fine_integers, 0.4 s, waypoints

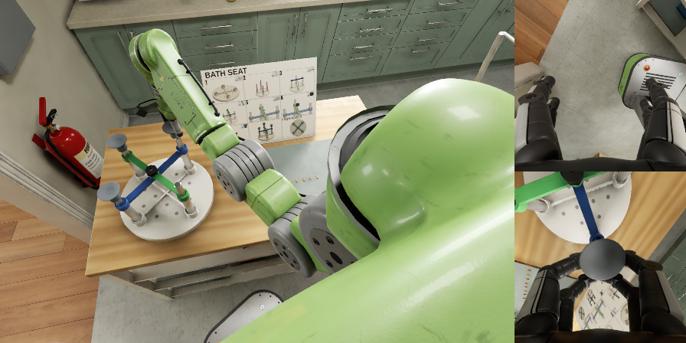R 622 -195 1078, 10 0 -99, 99 -3 10, 23, tips 18 -18 145, 18 20 146, -18 5 141, -18 -5 141. L 174 461 735, 0 0 -100, 14 -99 0, 126, tips 18 74 147, 18 -74 147, -18 -74 147, -18 74 147. Base. Head -40 57. Camera 86 -44 1633, 41 -35 -84, -64 -76 0
62151,-19504,107820,22012,21329,1133,2256,1828,-1810,14532,1842,2047,14581,-1842,505,14116,-1842,-486,14114,17369,46056,73530,-31328,-2134,40,12610,1842,7398,14659,1842,-7405,14655,-1842,-7405,14655,-1842,7403,14656,0,0,0,-6998,10007

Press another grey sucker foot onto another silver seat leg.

62257,-19719,107210,22021,21331,1249,758,1905,896,13232,1742,-2049,12283,-1842,-1794,12619,-1842,1814,12617,17351,46055,73537,-31319,-2133,25,12610,1842,7400,14657,1842,-7408,14653,-1842,-7408,14653,-1842,7407,14654,5,8,2,-6996,10007
